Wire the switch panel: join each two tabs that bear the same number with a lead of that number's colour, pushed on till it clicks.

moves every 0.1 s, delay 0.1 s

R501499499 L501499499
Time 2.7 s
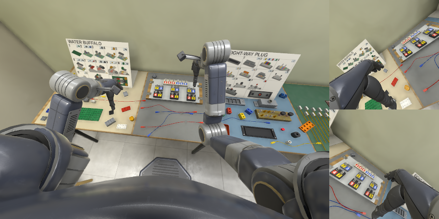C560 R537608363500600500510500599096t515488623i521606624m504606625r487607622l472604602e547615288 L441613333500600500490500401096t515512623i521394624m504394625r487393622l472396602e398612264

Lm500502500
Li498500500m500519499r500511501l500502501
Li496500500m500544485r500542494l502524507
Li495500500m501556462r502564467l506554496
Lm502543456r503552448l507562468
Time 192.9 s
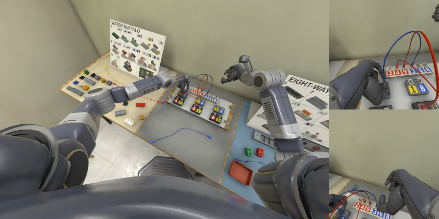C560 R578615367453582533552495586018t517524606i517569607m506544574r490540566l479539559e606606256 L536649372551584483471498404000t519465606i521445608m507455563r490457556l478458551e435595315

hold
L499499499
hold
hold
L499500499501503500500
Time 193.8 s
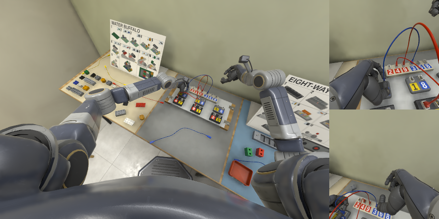C560 R578615367453582533552495586018t517524606i517570607m506544574r490540567l479539559e606606256 L536651373549586483465501406000t519465606i521445608m507455563r490457556l478458551e435596315

L500500499503506501500
L500501499502504500500
L499502499
L499503498
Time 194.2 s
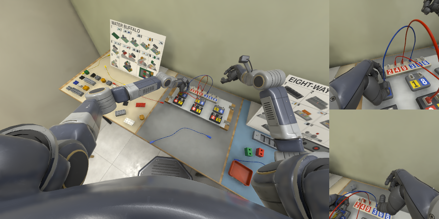C560 R578615367453582533552495586018t517524606i517570607m506544574r490540567l479539559e606606256 L536651373547587482458504409000t519465606i521445608m507455563r490457556l478458551e436595315

L499502499
L499501499
hold
hold
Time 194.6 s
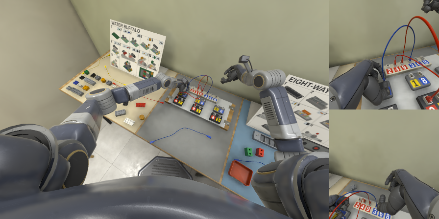C560 R578615367453582533552495586018t517524606i517570607m506544574r490540567l479539559e606606257 L536652373547586482458504409000t519465606i521445608m507455563r490457556l478458551e436596315

hold
L499503498t503488494i501512492
L499506498t503484492i502516489
L498508498i502516489
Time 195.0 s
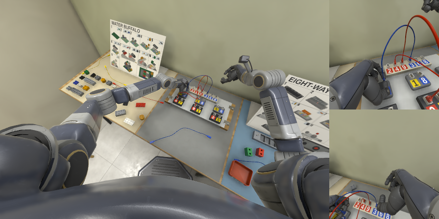C560 R578615367453582533552495586018t517524606i517570607m506544574r490540567l479539559e606606257 L536653373547586482458504409001t520465606i519445608m507455563r490457556l478458551e436596315

L497511497i504515490e502501500
L497514496
L497515495
L497514495
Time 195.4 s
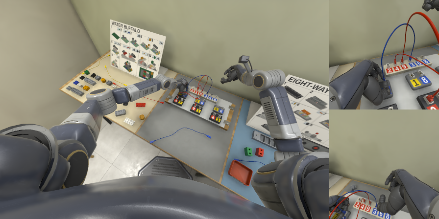C560 R578615368453582533552495586018t517524606i517570607m506544574r490540567l479539559e606606257 L536654373548586483458505409000t521465606i519445608m507455563r490457556l478458551e436596316

Lt499484491
hold
R499499500
hold
L497513496
L497515495
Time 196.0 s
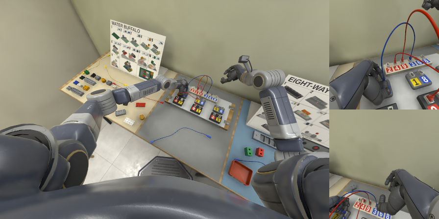C560 R578615368453582533552495586018t517524606i517570607m506544574r490540567l479539559e606606257 L536655373548586483458505409000t521465605i519444607m507455563r490457556l478458551e436596315

hold
hold
L498508497
L499503498t499488495i502513494
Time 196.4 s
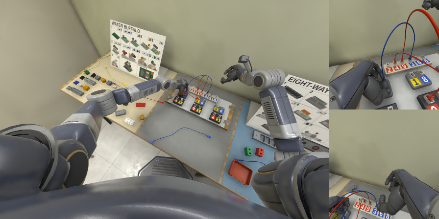C560 R578615368453582533552495586018t517524606i517570607m506544574r490540567l479539559e606606258 L536655373548586483458506409001t521465605i519444607m507455563r490457556l478458551e436597315

L498502497t500496498i501505498
L498501496t500501500i500499500
L498499496t500503500i499498500
L498496496i499498500
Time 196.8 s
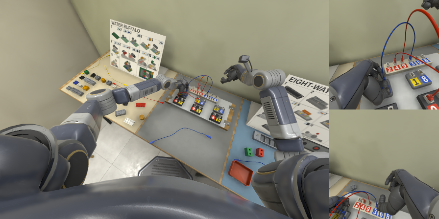C560 R578615367453582533552495586018t517524606i517570607m506544574r490540567l479539559e606605257 L535654372547587482458504409001t521465605i519443608m507455563r490457556l478458551e436596315

L497490498500501500500t500502500
L497485499500502500500t500499500
L497480500500503500500i500501498
L497478500500503500500t499499500i500498499m500501504r500501502l501502502
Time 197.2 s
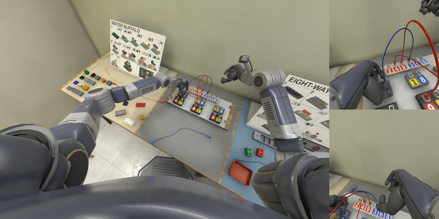C560 R578615367453582533552495586018t517524606i517570607m506544574r490540567l479539559e606606256 L535650372546587481456504410004t521467605i518442608m507455563r490457556l478458551e435595315

L496476500t498500500i500497500m500501506r500502506l500501503e494489505
L496474500500502499500t497504501i499494501m500500506r500501505l501502506e493487505
L496472499t497511502i498487501m500500506r500501503l500501503
L496469499500501500500t496516502i498484500m500500505r500500502
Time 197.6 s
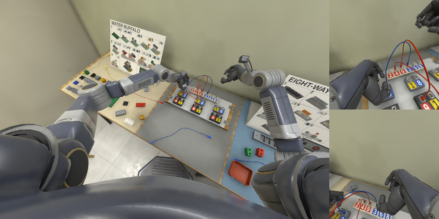C560 R578615367453582533552495586018t517524606i517570607m506544574r490540567l479539559e606606256 L533640373546587480453504412007t518468606i518437608m507456569r490459561l478460555e431591317

L495466498t498513501m500501504r500500502l501501503
L494464499t499508500r500500502l501501503
L494463499m500500501r500500502e493482506
L495463498r500500502l500500502e494480506
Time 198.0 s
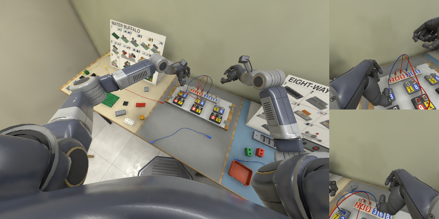C560 R578615367453582533552495586018t517524606i517570607m506544574r490540567l479539559e606606256 L531623372546587479453504412029t516484607i516423607m507456574r490459564l479461558e427583320

L495467498e494483504
L496472499r500501501
L497480499r500501501
L497487499
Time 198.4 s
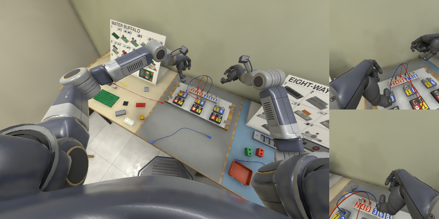C560 R578615367453582533552495586018t517524606i517570607m506544574r490540567l479539559e606606257 L530611372545587479453504412029t516484607i516423607m507456574r490460566l479461560e425576321

L498494499
L499498499
hold
hold
R499499498500499500500t500501500i500499500 L493500498500499501500t501493499i501508500
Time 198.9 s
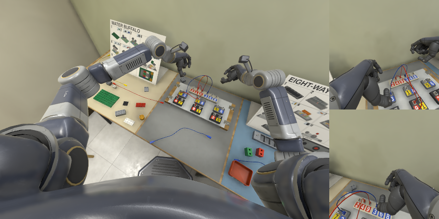C560 R578615367453582533552495586018t517524606i517570607m506544574r490540567l479539559e606606256 L530609372546587479453504412029t516484607i516423607m507456574r490460566l479461560e425576321

R499499497500498500500t500503499i500497499m500500499r500500498l500500499 L486500496500497502500t501489499i501512500
R499498496500497500500t500501500i500499500m499500500r500500499l500500501 L476499493500495503500t501487499i501512500
R499497495500496499500t500503499i500497499m500500499r500500499l500500499 L467499491500493504500i501505500e475493492
R499497494499495499500t500501501i500499501m500500501r500500501l500500501 L459499490500491506500i501503500e470490489
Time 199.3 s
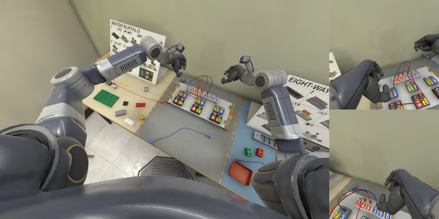C560 R578614366452582531548495587015t517526606i517568607m506544574r490540565l479539559e606605256 L522609370544588482458502409012t517473606i517434608m507456574r490460566l479461560e420575320

R498497494499495499500t500501500i500498500m501500500r500501500 L454499489500489507500t500501500i500501500e469491486
R499496494499495499500t500500501i500500501m500500501r500500501 L451499488500489507500t500505499i501506498m500500499r500500499l500500499e469492483
R499496493499494499500t500502499i500498499m500500499r500500499l500500499 L451499488500489507500t500502500i499501500m500500501r499500500l500500499e471492482
R499497493499494499500t501500500i500500501m500500501r500499500l501500500 L452499489500489507500t500498499i500502499m499500500e473493481
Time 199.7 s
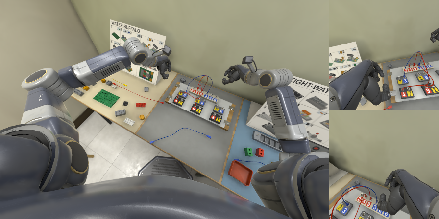C560 R578613364451583526541496591013t517527606i517567608m506543574r490540566l479539560e608604255 L502609366537592489473499404011t517473606i518438607m507456573r490460565l479461559e406572313

R499497493499494499500 L452500489499489508500t501492498i501505498m500500498r500499498l500499498e473491480
R499497493499494499500t500499501i500501501m500500501r500500501 L452499488499489508500t500499500i500500501m499500500r500500501l500500501e476489480
R499497493499494499500 L452499488500488508500t500497500i500503500m500500499r500500499l501500500e478491479
R499497493499494499500 L452499488500488507500t500502502i499496502m500500502r500500502l501500501e479492477
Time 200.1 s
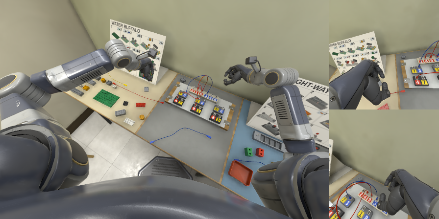C560 R577612361450584520533497594013t518527606i517567608m507543575r490540566l479539560e609602254 L480609362528596494491497400006t517469605i518440607m506456573r490460565l478461559e394568304

R500497493499494499500 L451499489499489507500r500500501e480491476
R500497493499495499500 L451500489499489507500e480491474
R500497494499495499500 L452500489500489507500e484492475
R499497494499494499500 L453499489500489508500e486492476
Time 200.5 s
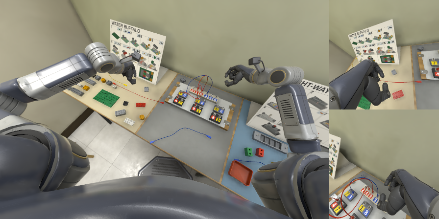C560 R577611358450585514524498597013t517527607i517567608m506543575r490540566l479539560e611600254 L456609357518598499511497401008t517470606i518437608m506456574r490460566l479461559e382564290

R499497493499494499500 L453500489499489508500e486493475
R499497493499494499500 L452500489499489507500e488493474
R499497493499494500500 L453499489500489507500e489491474
R500497494499495500500 L458499490500490507500e492491479
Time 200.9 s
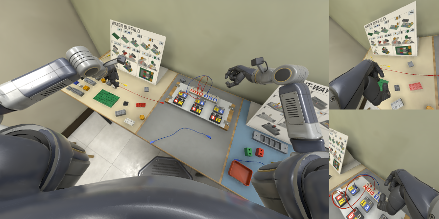C560 R577610355450586508514499599013t517527607i517567608m506543575r490540566l479539560e612598254 L434609353507600500528498404008t517470607i518437608m506456574r490460566l479461559e376560278

R500497495499496499500e503496501 L465500491500491506500e494495482
R500498496500497499500e502494500 L475499494500494504500e496496488
R500499497500498500500 L484500496500496502500
L492500497
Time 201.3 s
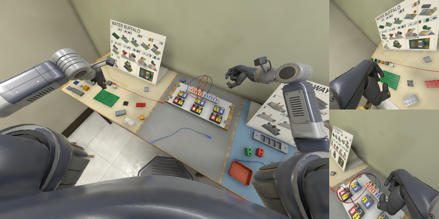C560 R577610354450587505510500599013t517527607i517567608m506543575r490540566l479539560e613597254 L423609351501600500537500407008t517470607i518437608m506456574r490460566l479461559e374558272

hold
hold
hold
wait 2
L501500500
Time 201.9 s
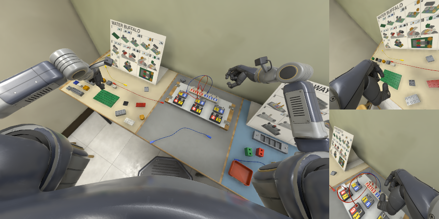C560 R577609354450586505510500600013t517527607i517567608m506543575r490540566l479539560e613597254 L422609351500600500538500408008t517470607i518437608m506456574r490460566l479461559e374558271

hold
hold
hold
B497498500
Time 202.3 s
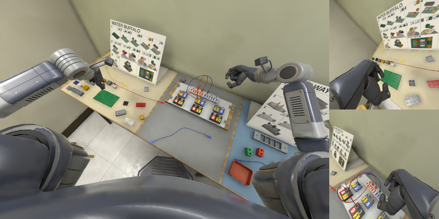C560 R577609354450586505510500600013t517527607i517567608m506543575r490540566l479539560e613597254 L422609351500600500538500407008t517470607i518437608m506456574r490460566l479461559e374558271

B488492500
R501499497 B476484500
B465477500
B457472499
